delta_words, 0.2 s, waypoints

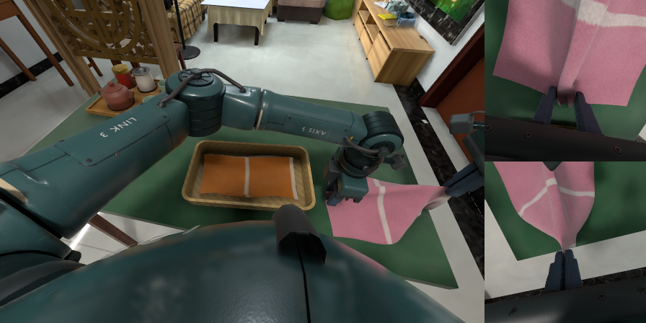R 416 337 197, 1 100 -1, 24 1 97, 3. L 225 441 239, 0 100 0, -21 0 -98, 29. Base. Head 12 52. Camera 455, 0 79 62, 100 0 0

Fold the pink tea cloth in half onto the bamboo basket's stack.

R up 5 open 2 L down 1 away 1 tipaway 0 close 1
